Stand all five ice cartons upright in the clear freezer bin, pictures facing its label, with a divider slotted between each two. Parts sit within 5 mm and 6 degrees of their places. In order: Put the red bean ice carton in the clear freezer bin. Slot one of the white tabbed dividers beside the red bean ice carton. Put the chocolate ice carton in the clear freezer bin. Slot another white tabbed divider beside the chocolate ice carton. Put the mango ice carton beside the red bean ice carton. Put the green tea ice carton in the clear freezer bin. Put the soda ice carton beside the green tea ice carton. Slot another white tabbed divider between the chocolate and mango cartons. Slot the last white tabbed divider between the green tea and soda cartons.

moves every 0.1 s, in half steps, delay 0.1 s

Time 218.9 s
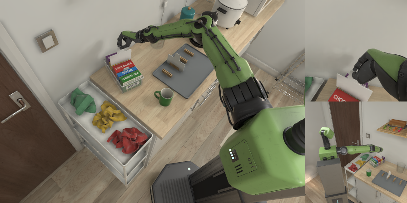C559 R478702460455588488438479576000t517544621i521557624m504555622r490540566e568627415

hold
R500502500
R500508500e500510500
R500512500e500514500
R500510500
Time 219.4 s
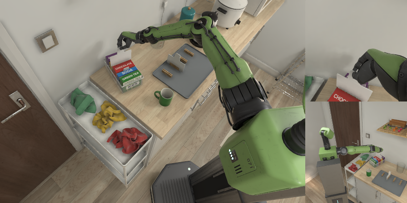C559 R478703460455588488438479576000t517544621i521557624m504555622r490540566e568628415

hold
hold
hold
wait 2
R500508500e500508500
R502522499e500522500
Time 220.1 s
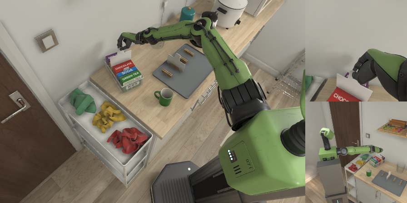C559 R478704460455588488438479576000t517544621i521557624m504555622r490540566e568630415

R500536500e500536500
R500540500e498540501
R498534501e497534499
hold
R499502498
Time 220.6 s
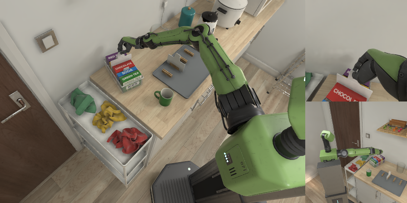C559 R478713460455588488438479576000t517544621i521557624m504555622r490540566e568638415

hold
hold
hold
R500502500
R500508500e500510500
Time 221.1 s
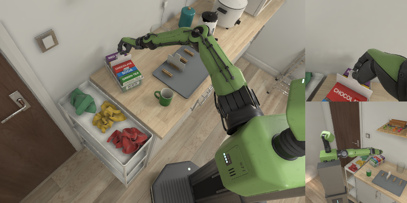C559 R478713460455588488438479576000t517544621i521557624m504555622r490540566e568638415

R500524500e500524500
R500540500e500540500
R500552500e503550501
R498556501e506554499
R498554501e504554500
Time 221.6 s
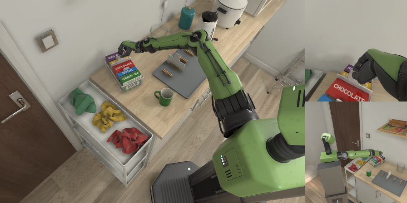C559 R478721460455588488438479576000t517544621i521557624m504555622r490540566e568646415

R497546499e500546500
R496532500e493532499
hold
hold
hold
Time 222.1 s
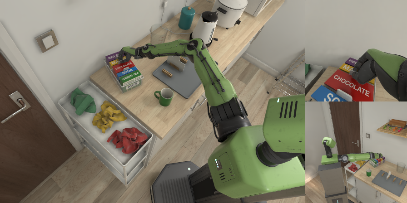C559 R478731460455588488438479576000t517543621i521557624m504554621r490540566e568656415

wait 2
R502500499t500507497i500495498m500497498
Rt500502499i500499499m500499499
Rt500499500i500501500m500501500
Rt500498500i500502500m500502500
Rt500497500i500503500m500503500
hold
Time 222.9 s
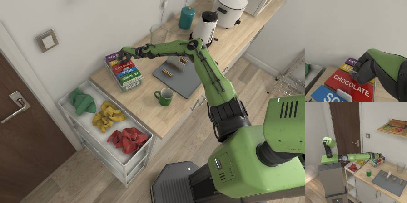C559 R478731460455588488438479576002t517541621i521559624m504556622r490540566e568656415

Rt500497500i500501500m500501500
Rt499494502i501502501m501503502
Rt498492503i502502501m502504503
Rt498493502i502502501m502505503
Rt498493501
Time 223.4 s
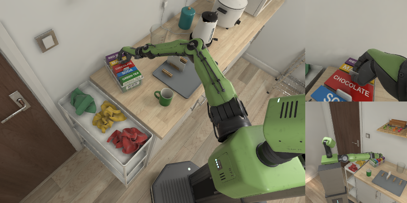C559 R478730460455588488438479576012t517536623i523563625m505561624r490540566e568656415

Rt498493501
Rt498493502
R502500499t498493502
R501490497t498493502e500490500
R501476497t498493502e500474500
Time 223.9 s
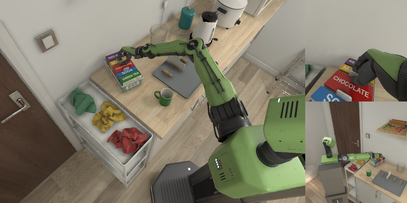C559 R478730460455588488438479576017t516531624i523563625m506564625r490540566e568656415

R502458499t499497501e498460501
R502448499t500502499i500501500e497452499
R501450497t501503499m500501500e500452500
R501462497e502464499
R502482499
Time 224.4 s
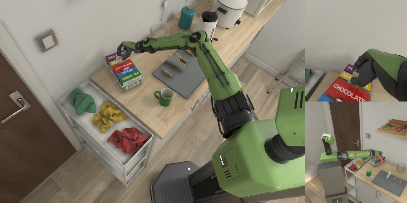C559 R478719460455588488438479576021t515528624i523564625m506564625r490540566e568645415

hold
hold
hold
hold
R500496491499490498500
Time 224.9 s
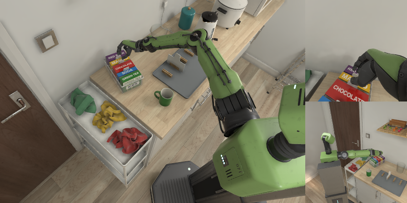C559 R478718460455588488438479576021t515529624i523564625m506564625r490540566e568643415

R502496483500476496500
R510498472501460493500
R522500464502448490500
R534502462502442490500
R547502464503440489500
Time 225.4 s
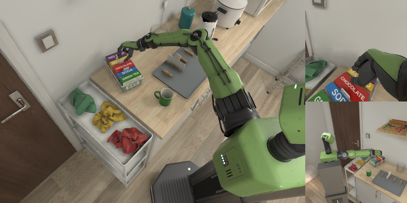C559 R481718454466591476417483553021t515529624i523564625m506564625r490540566e568643415

R560506469503440489500
R565506473504444491500
R555506480503458494500
R538502487502472495500
R520500494501486497500
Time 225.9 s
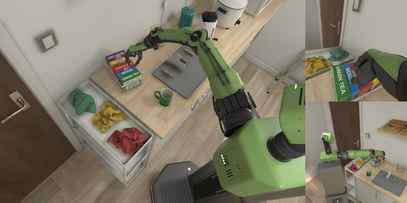C559 R496719447486594469401488510021t515529624i523564625m506564625r490540566e569643415

R505500497
hold
hold
B500500501
B500500508
B500500520
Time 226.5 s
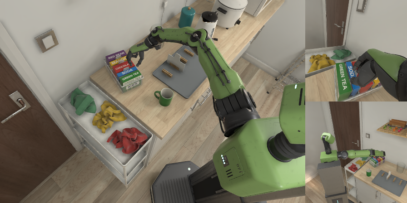C559 R498720446488594468401489506021t515529624i523564625m506564625r490540566e569643415

R498498496 B500500536
B500500550
R496498495 B500500561
R497500497502498499500 B500500570
R499500496 B500500575
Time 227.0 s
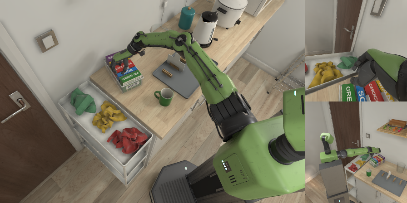C559 R474719426493594467401489490021t515529624i523564625m506564625r490540566e552643408

B500500576
B500500574
B500500570
B500500562
B500500552
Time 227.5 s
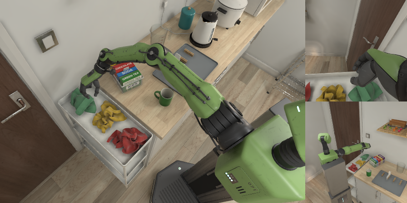C559 R444720385503594467408490463021t515529624i523564625m506564625r490540566e523643389

R502498502 B500500539
R502498504 B500500524
R502500504
R502500506500502500500 B496500501
R502500504 B489500499
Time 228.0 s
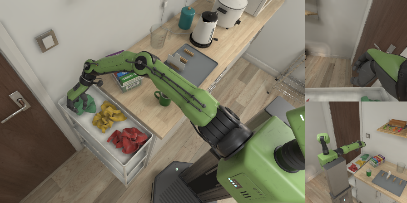C559 R435720368506594467412490454021t515529624i523564625m506564625r490540566e512643378

B480500499
B473500500
B465500500
B459500500
B452500500
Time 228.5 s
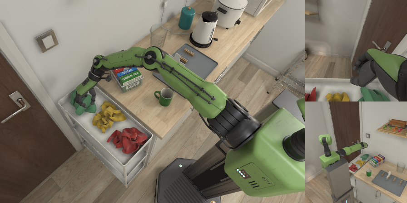C559 R445720377506594467411490455021t515529624i523564625m506564625r490540566e521643385

B446500500
B441500501
B437500501
B433500501
B430500500
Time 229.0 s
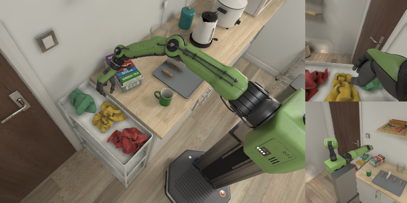C559 R468720396506594467412490455021t515529624i523564625m506564625r490540566e543643403

B427500500
B426500500
B425500500
B426500501
B427500501
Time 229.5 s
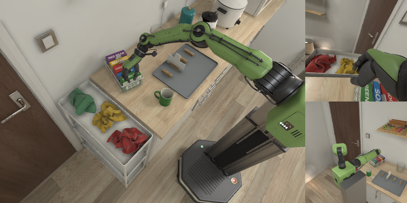C559 R498720421506594467412490455021t515529624i523564625m506564625r490540566e572643428

B429500501
B432500500
B435500500
B440500500
B444500500
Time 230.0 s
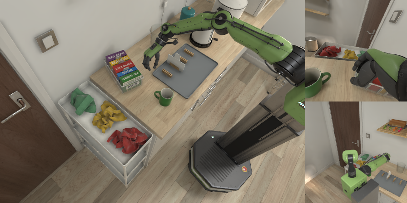C559 R526719444506594467412490454021t515529624i523564625m506564625r490540566e600643451

B450500500
B456500500
B463500501
B471500501
B478500500
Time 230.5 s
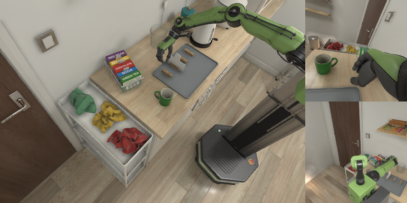C559 R544719459506594467412489454021t515529624i523564625m506564625r490540566e619643467

B486500500
B493500500
hold
hold
hold
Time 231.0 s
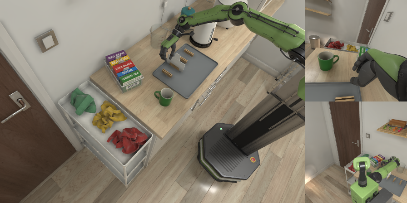C559 R547720462506594467412490454021t515529624i523564625m506564625r490540566e624643471

hold
hold
R513502511502494500500t500502500i500499500
R529506524506484498500t500507498i500497499m500498499r500500499
R549508545510474499500t500503500i500498500m500499500r500499500
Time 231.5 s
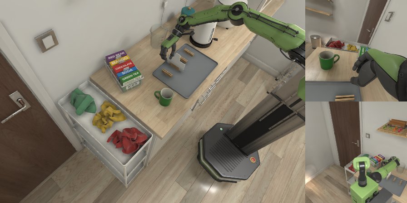C559 R549720463507595468413490451020t515530624i523564625m506564625r490540566e624643471

R565508558514466499500t500506498i500497499m500497499r500500499
R570504566516462499500t501509497i500495498m500495498r500500497
R566500564514464499500t500499500i501500500m501500500r500500501
R551498549510472499500t500501500i500499500m501500500r500501500
R534498530508482498500t500504499i499498500m500499500r500501498
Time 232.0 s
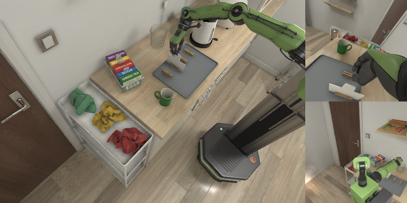C559 R565721479515597483431498428009t516537622i524560624m506561624r490540565e626644473

R515498513504490500500t501507498m500497499r500500497
Rt499493502i500503501m500502501r500499502
Rm500503502
Ri501504501
R500500500t500497501
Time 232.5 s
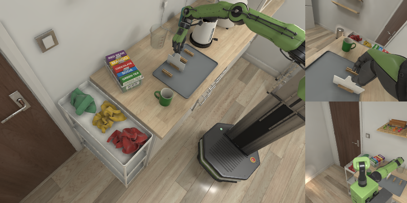C559 R568721482516598486436500423014t515533624i523561625m506562625r490540566e627644473

R500510500e500510500
R500526500e500526500
R500538500e500540500
R500540500e498540500
R500530500e498532500
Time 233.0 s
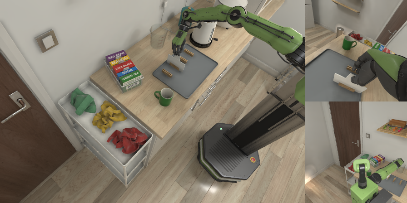C559 R568727482516598486436500423017t515531624i524562625m506563625r490540566e627649473

R500514500e498516500
hold
hold
hold
hold
Rt500505500i498497500m499497500
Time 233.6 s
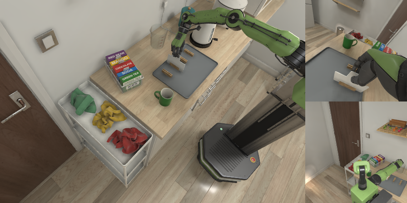C559 R568730482516598486436500423017t515531624i524562625m506563626r490540566e627653473

Rt502514496i498494498m499494497
Rt502515495i498494498m499494497
Rt503514495i499494498m499494497
Rt502512496i499494498m499494497
Rt502512495
Rt502514494
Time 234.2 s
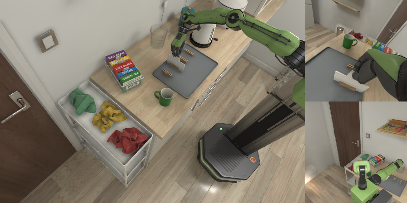C559 R568730482516598486436500423000t516543622i521557624m504557623r490540566e627653473

Rt502514493m500494497
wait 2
R500496500
R500488500e500486500
R500474498e500472500
R500460498e500458500
R502448498e498454498
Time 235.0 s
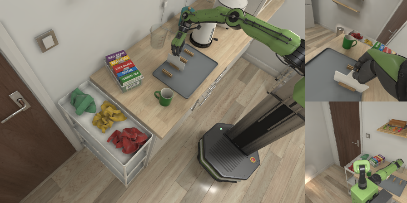C559 R568727482516598486436500423000t516544621i521557624m504557623r490540566e627650473

R502440500e496450498
R502444500e498452498
R500450498e498452500
R502452498e500454500
R502450498e498454500
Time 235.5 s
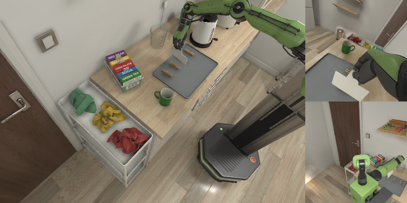C559 R568714482516598486436500423000t517545621i521559624m504556623r490540566e626638473

R502454498e500454500
R502452498e500454500
R502452498e500454500
R502452498e500454500
R502456498e500454500
